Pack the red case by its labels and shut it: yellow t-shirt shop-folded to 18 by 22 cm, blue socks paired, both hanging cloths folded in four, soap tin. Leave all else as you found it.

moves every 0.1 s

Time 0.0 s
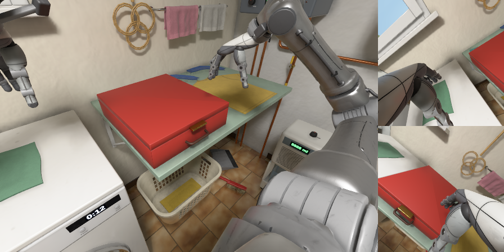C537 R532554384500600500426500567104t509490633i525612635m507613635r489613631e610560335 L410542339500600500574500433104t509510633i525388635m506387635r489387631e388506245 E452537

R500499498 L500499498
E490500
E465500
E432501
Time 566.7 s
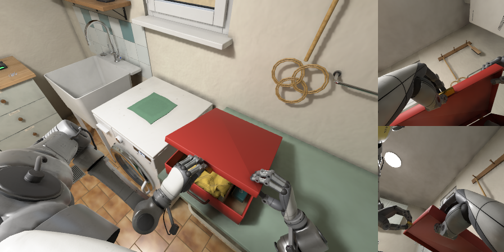C546 R554633314420508560513405529017t516535634i524568635m507568635r488568632e587641195 L512630326573528562482596477004t517458633i524439635m506438635r489438631e408600331 E526546

Lt500487495i499507497
Rt500498500i500502500m500502500r500502500 Lt500487495
Rt499495500i500505501m500504501r500506500 Lt500487495
Rt499494500m500504501 Lt500487496
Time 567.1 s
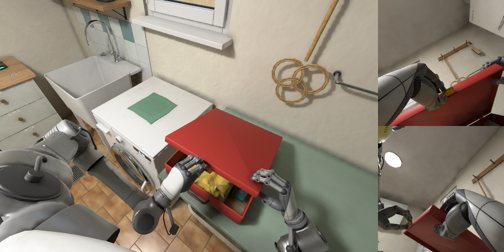C546 R554633314420508560512405529024t515532634i524571635m507571635r488572632e587641195 L512630326573528562482596477004t517458633i524439634m506438635r489438631e408600331 E526546

Lt500488496
Rm499502500 Lt500488496
Rt500499500 Lt500487495
Rt499497500i500503500m500503500r500502500 L500499499t500487495i500508497m500504498
Rt499495500i500504499m500504500r500504500 Lt500487495
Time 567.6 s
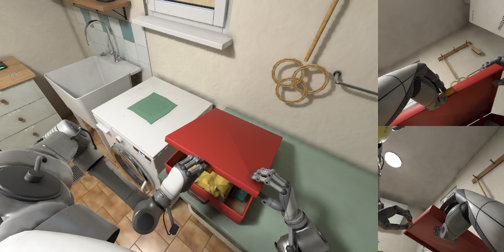C546 R554633314420508560512405529031t515527634i524575636m506575635r488576632e587641195 L512630326573528562482596477003t517458633i525439634m506438635r489438631e408600331 E526546

Ri500504499 Lt499487495
Ri500502500 Lt499487496
Rt500497500i500503500m500503500r500502499 Lt499487496
Rt499496500i500504500m500504500r500504499 Lt499487496
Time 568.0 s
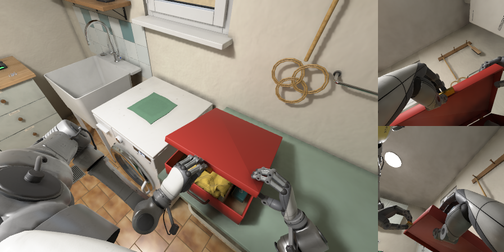C546 R554633314420508560512405529039t514523634i524578635m506579635r488579631e587641195 L512630326573528562482596477003t517458633i525439634m506438634r489438631e408600331 E526546

Rm500504500 Lt500487495
Lt500487495
Lt500487495
Lt499487495
R505499496 Lt499487495
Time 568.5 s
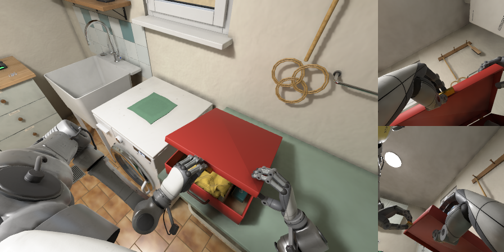C546 R554633314420508560512405529045t514520634i524581635m506582635r488582631e587641195 L512630326573528562482596477003t517458633i525439634m506438634r489438631e408600331 E526546

R513499490 Lt499487495
R519498485 Lt499487495
R521497483 Lt499487495
R521496483 Lt499487495m500504499
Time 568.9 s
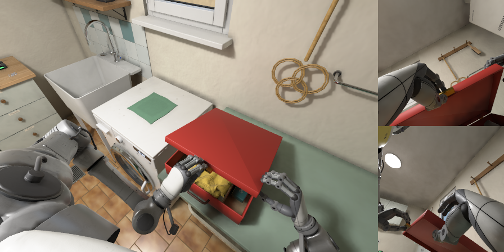C546 R561632309420508560512405529045t514520634i524581635m506582635r488582631e591639191 L512630326573528562482596477003t517458633i525439634m506438634r489438631e408600331 E526546

R520496483500500500500e508494487 Lt499487495
R519494483e507494487 L500500498t499487495
R518492483e509493487 L499503498501500500500t500487495
R517489483e510493487 L499506497t500487495
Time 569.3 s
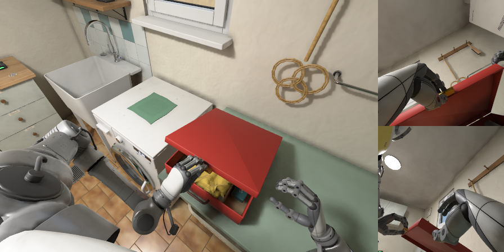C546 R569630302420508560512405529045t514520634i524581635m506582635r488582631e594636184 L512631326573528563482596478003t517458633i525439634m506439635r489438631e408600331 E526546

R516487483e509492486 L498509496502500499500t500487495
R515486484 L497513496502500498500t500487495
R513486485 L497517495503500498500t500487495
R510487487 L497519495503500498500t500487495m500504498e508512495
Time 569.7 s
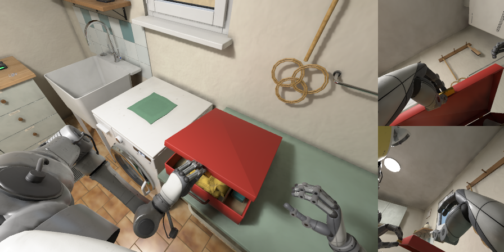C546 R576624295420509560512405530045t514520634i524581635m506582635r488582631e598632178 L510636325573524563485597481003t517458633i525439634m506439635r489438631e409604329 E526546

R508489490 L496521495503500498500t500487495e508513495
R505493494 L497521495503500498500t500486495e508514493
L497521495503500498500t500486495
L497521496503500498500t500486495
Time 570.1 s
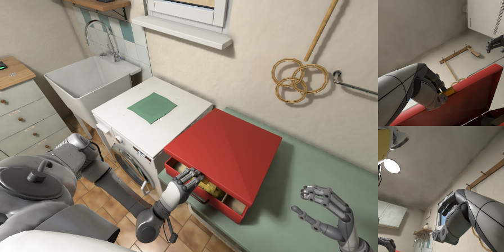C546 R578621292420508560512405529045t514520634i524581635m506582635r488582631e599631175 L509645323574518564488598486003t517458633i525439634m507439635r489438631e412610326 E526546

L497522496503500498500t500486495
L498521497502500498500t500486495
L498520497502499498500t500486495
L498518498502499498500t500486495e502514486
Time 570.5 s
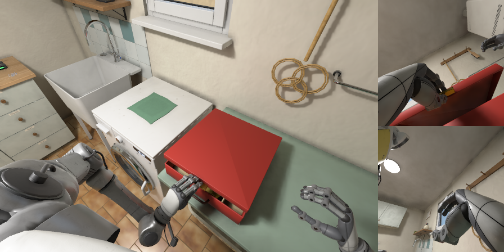C546 R578621293420508560512405529045t514520634i524581635m506582635r488582631e599631175 L508655322575513565492599490004t517459633i525439634m507439635r489438631e416617321 E526546

L499516498502500499500t500486495e500513485
L499514498502500499500t500486495
R499499499 L499512499502500499500t500486495
L499510499t500486495i498507498
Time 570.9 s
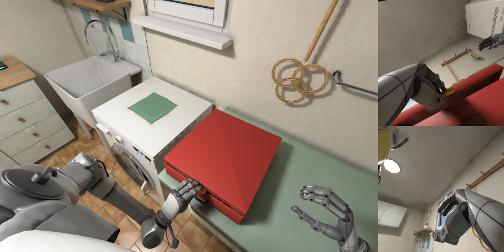C546 R578621293420508560512405529045t514520634i524581635m506582635r488582631e599631176 L508661322575509566495600493004t517459633i525439634m507439635r489438631e417622316 E526546

L499508499501500500500t500486495
L499506499501500499500t500486495
L499505499t500486495
L499504499t500486495
